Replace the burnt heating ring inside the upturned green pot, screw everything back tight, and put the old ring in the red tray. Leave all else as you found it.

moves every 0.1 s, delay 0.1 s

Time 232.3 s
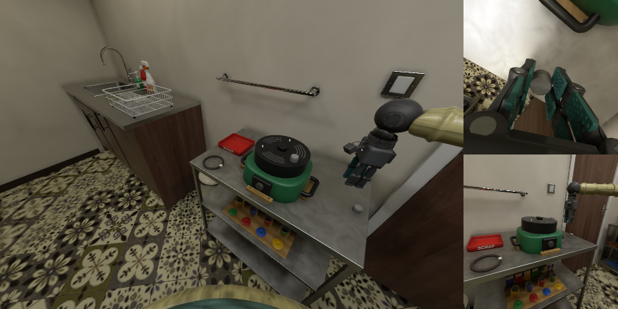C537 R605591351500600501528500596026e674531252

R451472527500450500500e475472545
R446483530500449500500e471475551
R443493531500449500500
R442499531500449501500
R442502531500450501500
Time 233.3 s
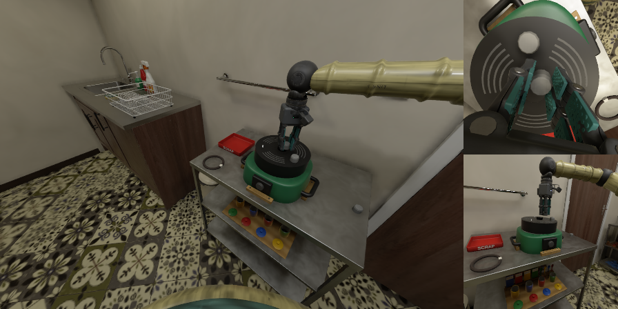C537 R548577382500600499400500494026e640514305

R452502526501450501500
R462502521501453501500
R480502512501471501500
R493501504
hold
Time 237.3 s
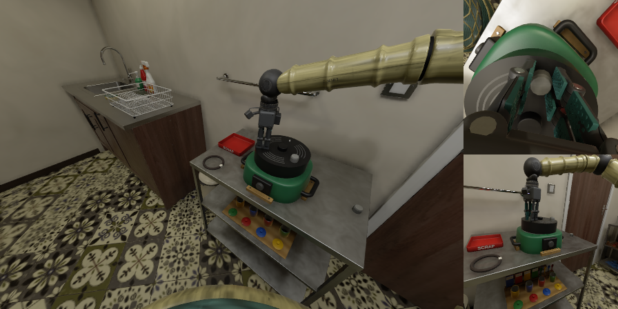C537 R532584393500600500536500593026e619500313

R500501500500556500500
R500501500500556500500
R500501500500557499500e473473488
R500501500500558500500
R500501500500559500500e468473487
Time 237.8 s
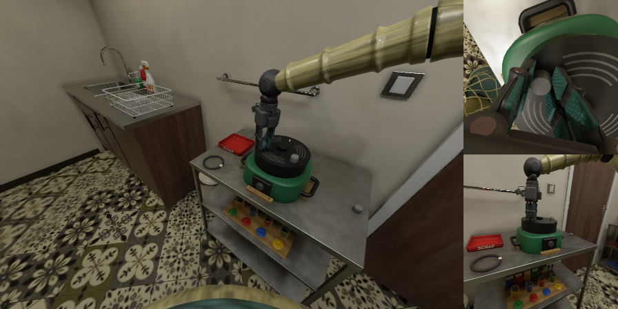C537 R532584393500600500599500513026e607486308

R500501500500558500500
R500501500500558500500
R500501500500557500500e459476488
R500501500500558500500
R500501500500558499500
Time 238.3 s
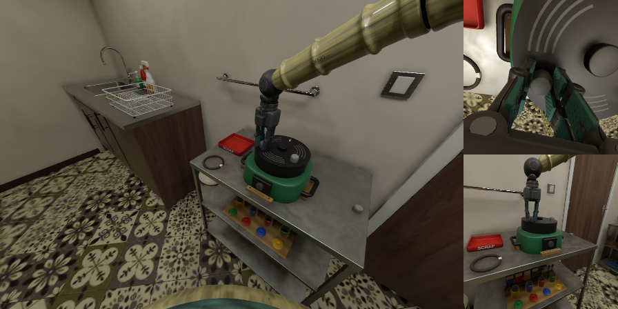C537 R532585393500600500558500418026e588472301

R500501500500558499500e450482488
R500501500500556500500
R501501500499553500500e471492495
R501501500499551500500e490498499
R501501500499550500500e499500501
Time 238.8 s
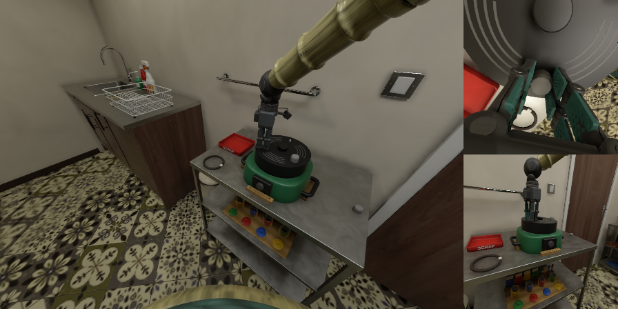C537 R532585393500600501458500409026e567464295

R501501500499546500518e502501502
R501501500499528500500e502501502
hold
R499500500500501500500
hold
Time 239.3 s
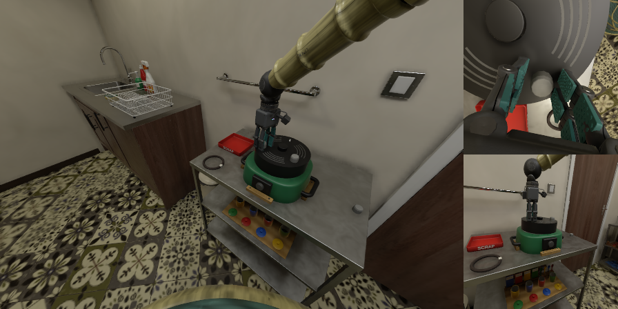C537 R532585392500600500418500443044e566464295

hold
hold
R500500500500496500500
R500500500500475500500
R500500500500454500500
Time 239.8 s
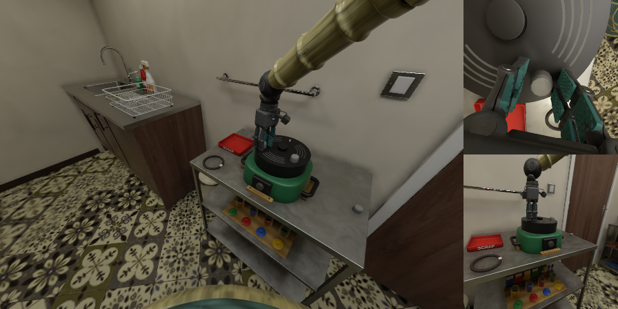C537 R532585393500600500422500437044e567464296

R501500500500445500500
R500500499500442500500
R499500500500442500500
R499500500500441500500
R500500500499442500500
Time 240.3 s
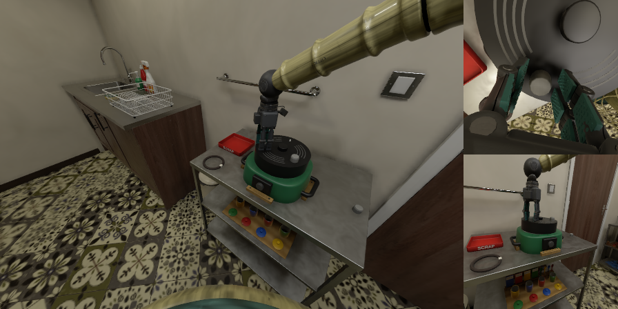C537 R532585392500600500517500401044e590473301

R500500500499443500500
R499500500500443500500
R500501500500442501500e528525511
R500500500500443501500
R499500500500443500500
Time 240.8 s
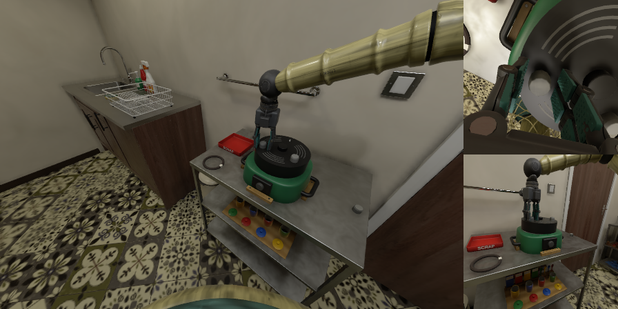C537 R532585392500600500595500469044e609487308

R499500500500443500500
R500500500500444500500
R500500500500445500500
R499500499499445500500
R499501500499445500500
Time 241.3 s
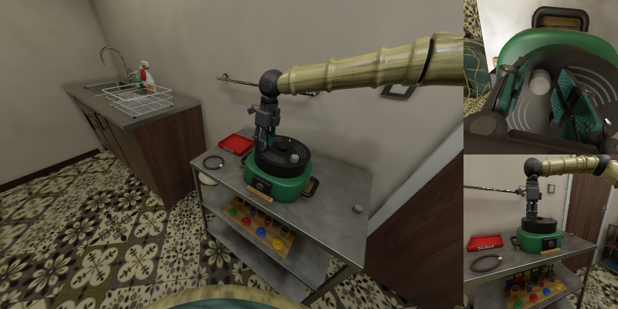C537 R532585393500600500573500568044e620501314

R499501500500445500500
R499500500500446500500
R500499500500447500500
R500500500499447500500
R499500500499448500500
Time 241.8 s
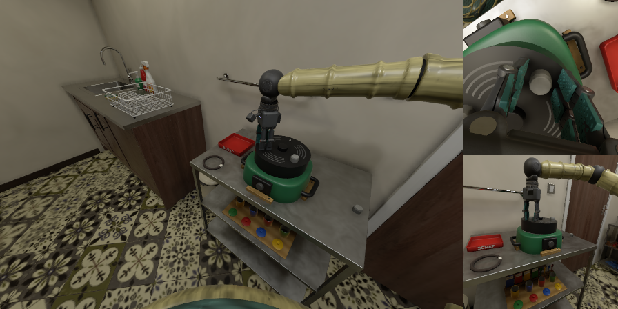C537 R532585393500600500480500598044e626513318

R499500500500448500500
R499500500500448500500
R500500499500448500500
R499500500500447500500
R499500500500447500500
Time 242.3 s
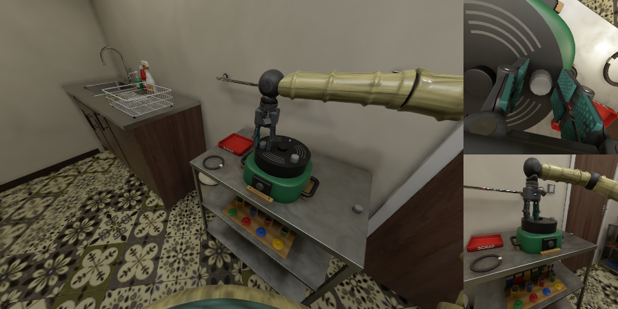C537 R532585393500600500407500537044e629522321

R499500500499447500500
R500500500499447500500
R499500500500448500500
R499500499500447500500
R500500500500459500500
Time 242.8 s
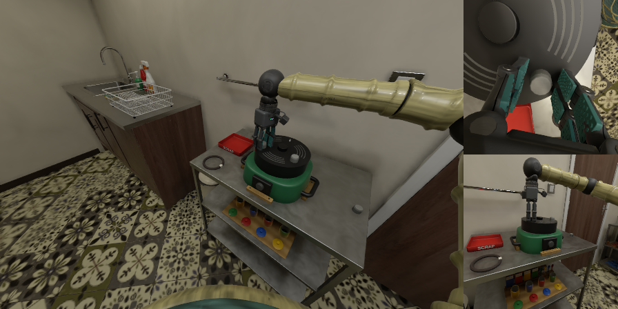C537 R531585392500600500418500442044e631530324

R500500500500480500500
hold
hold
hold
R500500500500500500460
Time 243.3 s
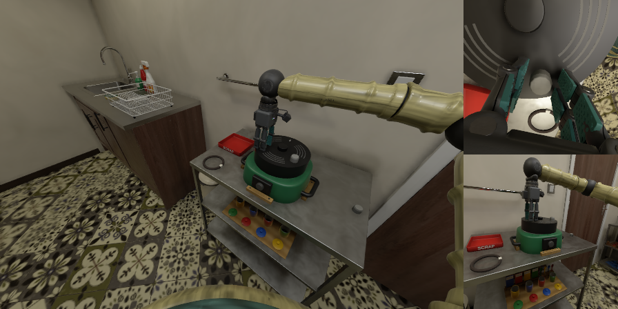C537 R531585393500600500437500422044e631533325

R500500500500500500460
R499500500500500500460
hold
R499500500500512500500
R500500500500533500500
